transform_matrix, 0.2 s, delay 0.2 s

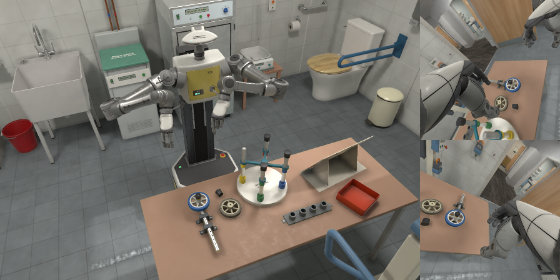R 519 -323 1092, 5 -2 -100, 95 -32 5, 63, tips 12 11 134, 25 90 135, 6 90 135, -11 90 132. L 582 -81 1159, 5 -3 -100, -76 65 -6, 41, tips 12 -11 134, 16 -90 135, 7 -47 80, -11 -44 71. Base. Camera 1802 -507 2207, -72 22 -66, 33 94 -3
right matrix: 0.322 0.945 0.048 0.519 0.947 -0.322 -0.017 -0.323 0.000 0.051 -0.999 1.092; gripper: 0.063; thumb: 0.012 0.011 0.134; index: 0.025 0.090 0.135; middle: 0.006 0.090 0.135; ring: -0.011 0.090 0.132
left matrix: -0.647 -0.762 0.046 0.582 -0.763 0.646 -0.031 -0.081 -0.006 -0.055 -0.998 1.159; gripper: 0.041; thumb: 0.012 -0.011 0.134; index: 0.016 -0.090 0.135; middle: 0.007 -0.047 0.080; ring: -0.011 -0.044 0.071
base: 0.000 0.000 0.000

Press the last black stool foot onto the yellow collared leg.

right matrix: 0.322 0.945 0.047 0.520 0.947 -0.322 -0.018 -0.322 -0.002 0.050 -0.999 1.092; gripper: 0.062; thumb: 0.012 0.012 0.134; index: 0.025 0.089 0.135; middle: 0.006 0.091 0.135
left matrix: -0.646 -0.762 0.046 0.583 -0.763 0.645 -0.032 -0.080 -0.005 -0.056 -0.998 1.159
